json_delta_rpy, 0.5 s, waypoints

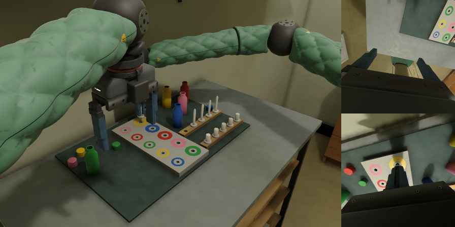R 924 -80 73, 0 0 -100, -2 -100 0, 8. L 596 240 302, 0 0 -100, 0 -100 0, 110. Base. Camera 236 523 610, 57 -64 -51, -74 -67 1

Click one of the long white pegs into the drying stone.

{"right": {"position": {"x": 0.1, "y": 0.6, "z": -17.5}, "rotation": {"roll": 0.0, "pitch": -0.1, "yaw": 0.0}, "grip": 0.00}, "left": {"position": {"x": 0.4, "y": 0.0, "z": -0.2}}, "base": {"forward": 0.1, "left": -0.1, "turn_left": 0.0}}
